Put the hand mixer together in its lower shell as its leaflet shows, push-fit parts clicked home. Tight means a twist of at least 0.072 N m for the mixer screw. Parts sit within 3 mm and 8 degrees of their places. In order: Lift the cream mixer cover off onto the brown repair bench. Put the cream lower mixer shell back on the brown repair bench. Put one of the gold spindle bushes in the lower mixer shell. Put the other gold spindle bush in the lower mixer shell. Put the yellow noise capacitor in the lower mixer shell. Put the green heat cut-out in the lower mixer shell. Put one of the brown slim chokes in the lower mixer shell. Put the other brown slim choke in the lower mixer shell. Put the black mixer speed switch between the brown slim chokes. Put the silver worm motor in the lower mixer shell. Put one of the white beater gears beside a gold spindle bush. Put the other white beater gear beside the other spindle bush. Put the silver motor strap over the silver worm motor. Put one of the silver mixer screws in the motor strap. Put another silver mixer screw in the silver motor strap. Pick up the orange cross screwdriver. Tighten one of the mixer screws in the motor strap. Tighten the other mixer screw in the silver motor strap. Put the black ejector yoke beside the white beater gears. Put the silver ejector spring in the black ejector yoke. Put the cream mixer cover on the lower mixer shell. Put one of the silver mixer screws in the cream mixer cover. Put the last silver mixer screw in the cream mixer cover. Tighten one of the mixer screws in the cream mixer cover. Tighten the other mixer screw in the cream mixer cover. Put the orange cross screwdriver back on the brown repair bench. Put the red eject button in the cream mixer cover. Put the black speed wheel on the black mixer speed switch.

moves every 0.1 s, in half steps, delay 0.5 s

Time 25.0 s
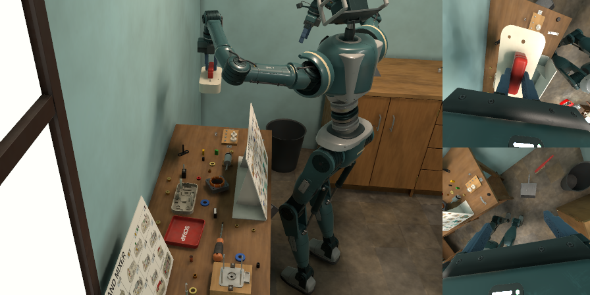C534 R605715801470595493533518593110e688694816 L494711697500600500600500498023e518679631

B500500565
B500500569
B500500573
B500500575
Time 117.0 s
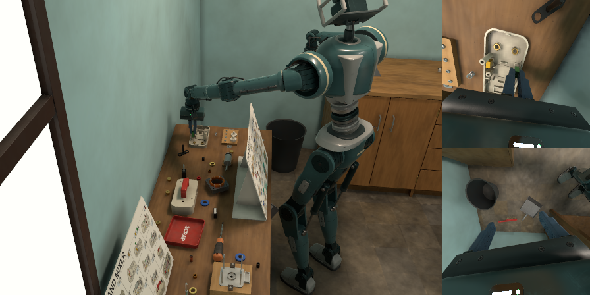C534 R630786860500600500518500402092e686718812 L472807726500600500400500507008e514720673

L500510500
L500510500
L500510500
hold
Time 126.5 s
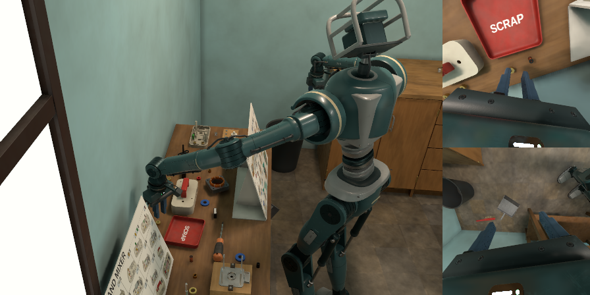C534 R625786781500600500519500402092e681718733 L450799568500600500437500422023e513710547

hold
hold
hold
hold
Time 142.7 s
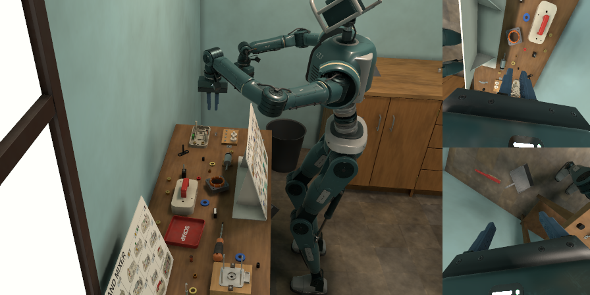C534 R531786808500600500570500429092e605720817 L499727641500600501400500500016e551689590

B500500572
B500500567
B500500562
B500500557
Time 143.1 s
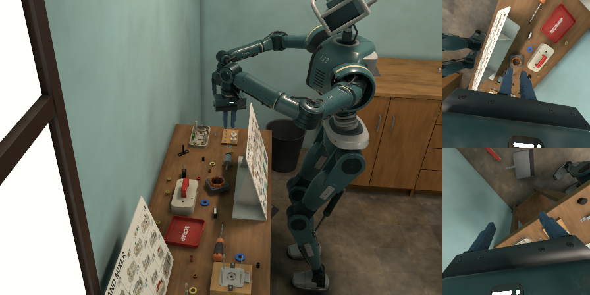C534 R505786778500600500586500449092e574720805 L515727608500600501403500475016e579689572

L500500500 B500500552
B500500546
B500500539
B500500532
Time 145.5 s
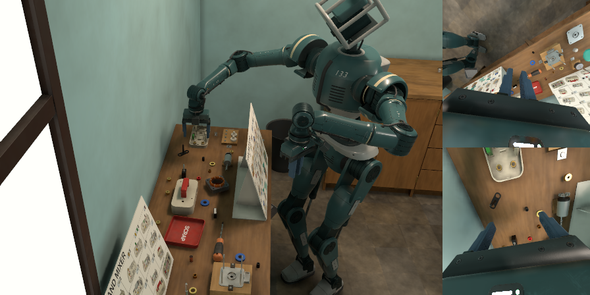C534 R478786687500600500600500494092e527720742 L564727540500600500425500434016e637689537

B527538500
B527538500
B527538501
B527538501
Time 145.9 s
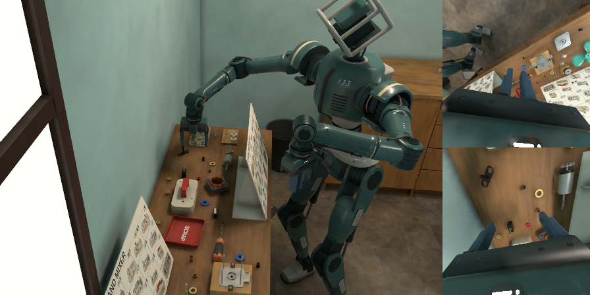C534 R477786669500600500600500494092e525720724 L563727522500600500425500434016e636689519

B527538500
B527538500
B526538500
B526537500
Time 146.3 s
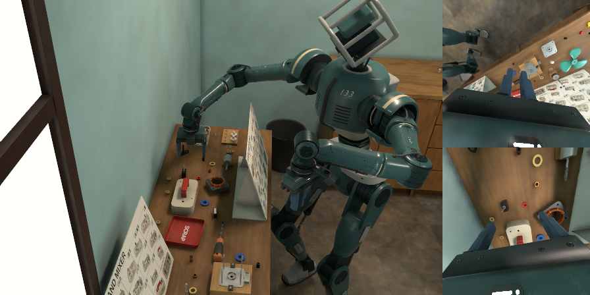C534 R475786648500600500600500494092e523720704 L561727501500600500425500434016e634689498

B525535501
B524534501
B523532500
B522530500
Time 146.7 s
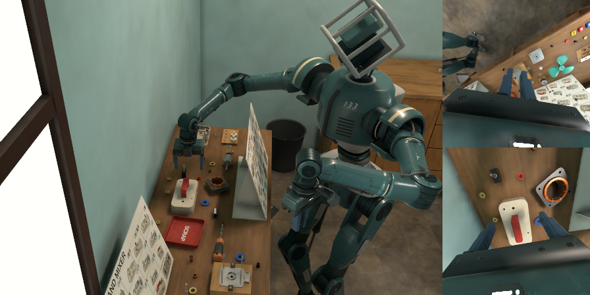C534 R473786627500600500600500494092e522720683 L560727480500600500425500434016e633689477

B520529500
B518527500
B517524500
B516521501
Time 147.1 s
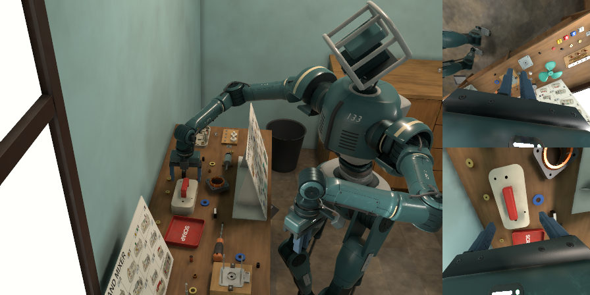C534 R472786607500600500600500494092e520720663 L559728461500600500425500433016e632689458

B514519501
B511517500
B509514500
B507510500
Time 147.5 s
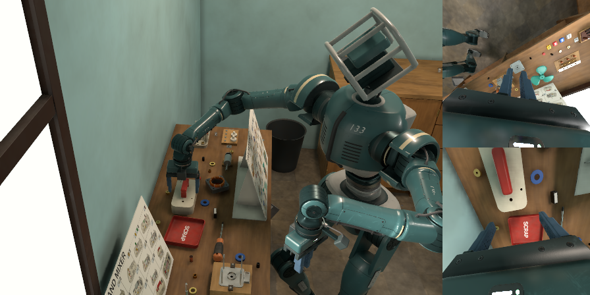C534 R470786591500600500600500494092e519720647 L557728445500600501425500433016e630689442

B506507500
B503504500
hold
hold
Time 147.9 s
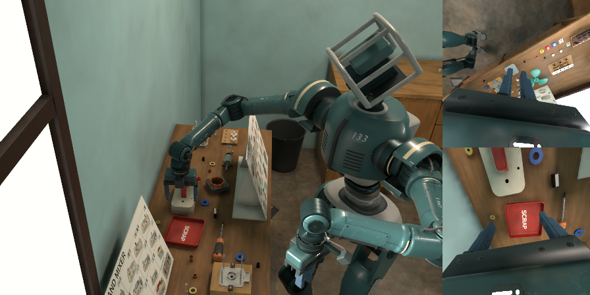C534 R469786580500600500600500494092e518720636 L557728434500600501425500433016e630689431

hold
hold
hold
hold
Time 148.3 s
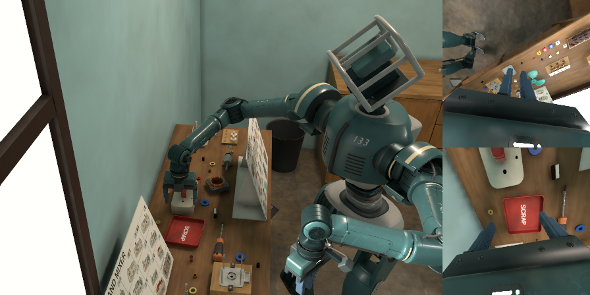C534 R469786576500600500600500494092e517720632 L556728430500600501425500433016e629689427

hold
Re498492501
Re494480501
Re491472500
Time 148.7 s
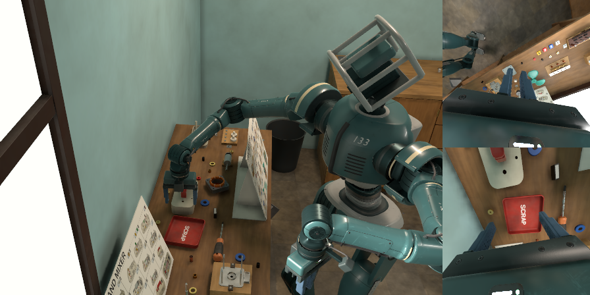C534 R469786576500600500600500494092e518720632 L556727430500600500425500433016e629689427

Re491470500
Re494470501
R499500503e492470497
Re491468495
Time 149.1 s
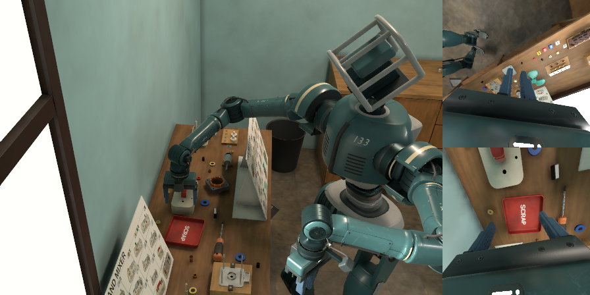C534 R469786576500600500600500494092e517719632 L556727430500600500425500433016e629689427

hold
R500498500
Re497492497
hold
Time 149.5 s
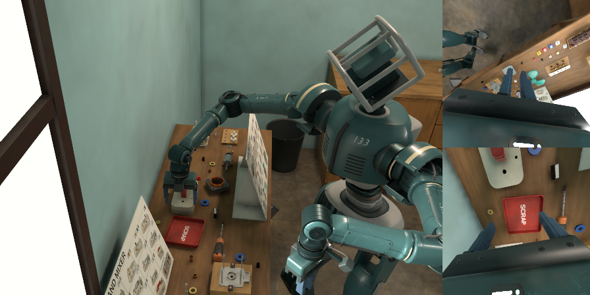C534 R469786576500600500600500494092e515713632 L556727430500600500425500433016e629689427

hold
hold
R502494490500496500500
R506490478500490500489
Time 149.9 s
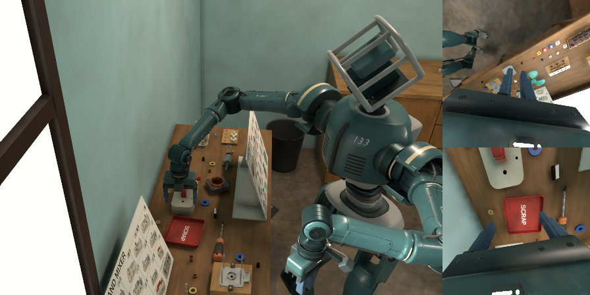C534 R469786576500600500600500494092e514709631 L556727430500600500425500433016e629689427

R509494461500480500500
R513502444500470500465
R516510432500456500500
R517514425500448500460
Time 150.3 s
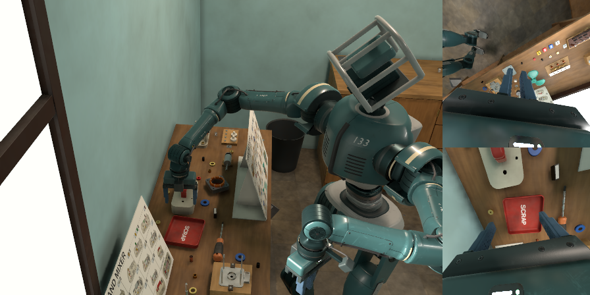C534 R469786576500600500600500495092e514708631 L556727430500600500425500433016e629689427

R519518424500444500462
R519522428500442500470
R519524428500440500500
R517526429500440500500
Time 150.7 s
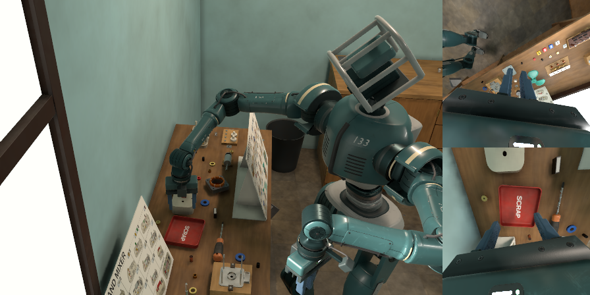C534 R472785566500600500599500514068e512708626 L556727430500600500425500433016e629689427

R517532429500442500500
R517540434499448498500
R513546451499458498500
R508544468500468500500
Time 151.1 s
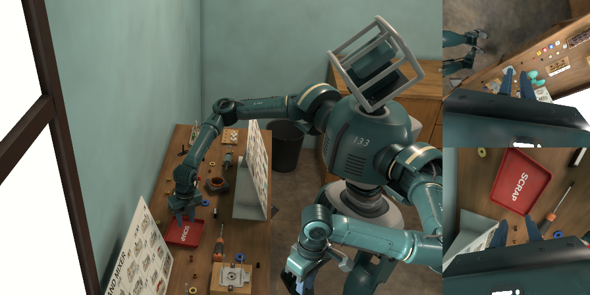C534 R476790549500600500584500555032e510711614 L556727430500600500425500433016e629689427

R502534486501480502500
R499522494500490500500
R500512500
R502506499
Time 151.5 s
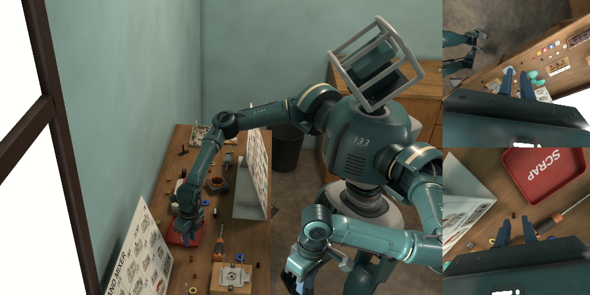C534 R480798534500600500554500584024e510716599 L556727430500600500425500433016e629689427

hold
hold
hold
hold
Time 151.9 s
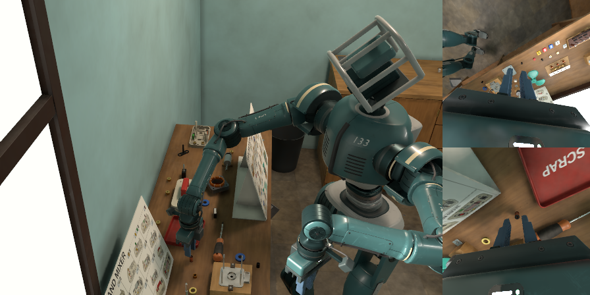C534 R481805531501600500542499591024e511721593 L556727430500600500425500433016e629689427

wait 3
R500508500499498503500
R501518502
R503522501
R503522501
R503520501
R500514500
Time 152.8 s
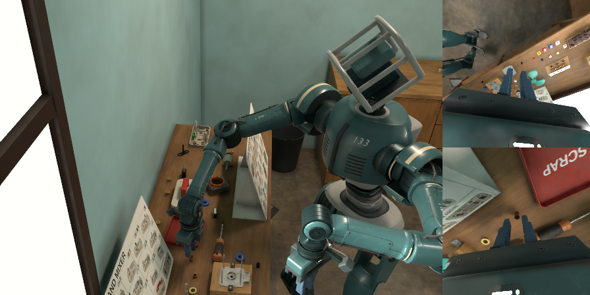C534 R481805531500600500542500591024e512721593 L556727430500600500425500433016e629689427

R499508498
R500506500500500500476
hold
hold
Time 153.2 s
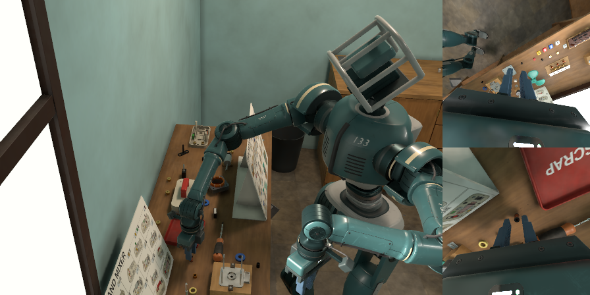C534 R481810531499600500542500591024e512723592 L556727430500600500425500433016e629689427

hold
hold
hold
R500488500
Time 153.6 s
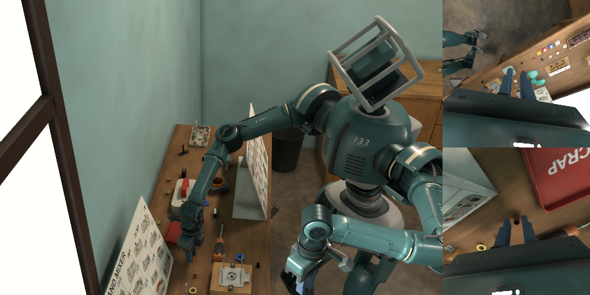C534 R481812531499600500542500591019e513724591 L556727430500600500425500433016e629689427

R500472500
R500454500
R499440503
R500428520
R498424540
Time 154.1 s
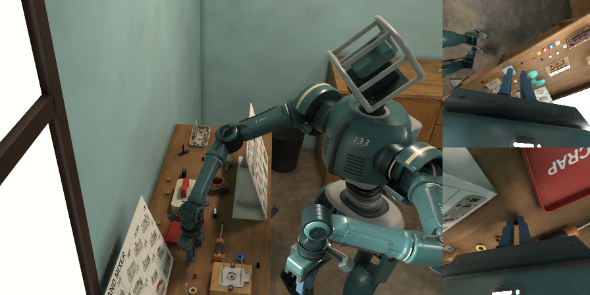C534 R481812532499600500542500591011e513724591 L556727430500600500425500433016e629689427

R497436567499500498500
R495454588500500496500
R496470589
R496480576
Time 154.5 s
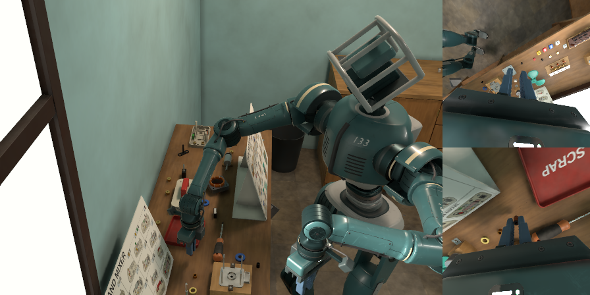C534 R481802532499600500542501591011e511719595 L556727430500600500425500433016e629689427

R497494554e509484544
R499504533
R500504515
hold
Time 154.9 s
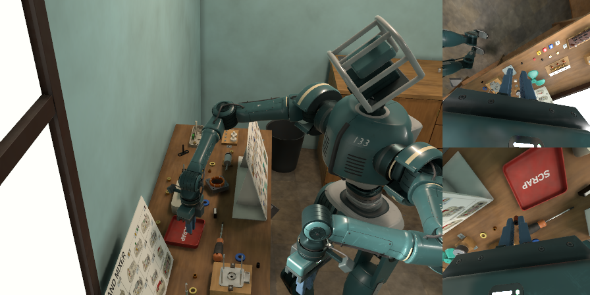C534 R480788546499600500541501591011e509711611 L556727430500600501425500433016e629689427

hold
hold
B499499500
B497496500
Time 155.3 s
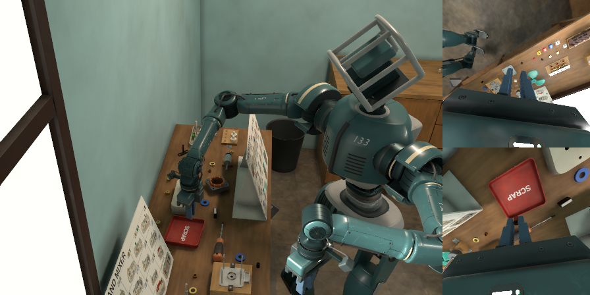C534 R479786558500600500541500591011e511708622 L556727430500600500425500433016e629689427

B495493500
B492489500
B489485500
B486482500
B484479499
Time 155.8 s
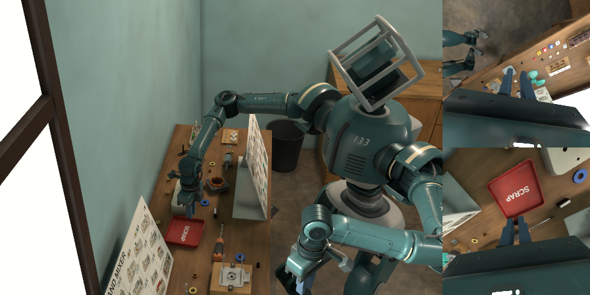C534 R480786559500600500541500591011e511708623 L556728430500600500425500433016e629689427

B482476499
B480473500
B478470500
B476468500
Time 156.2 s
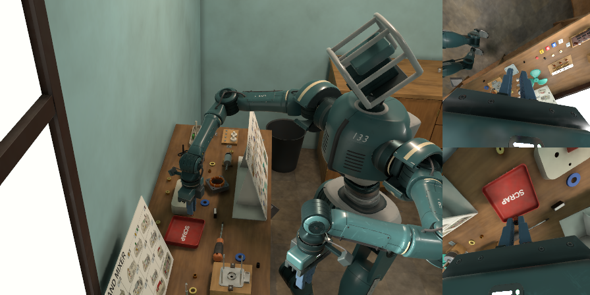C534 R480786564500600500541500591011e512708628 L557728436500600501425500433016e630689433

B475466499
B474465499
B473464499
B472463500
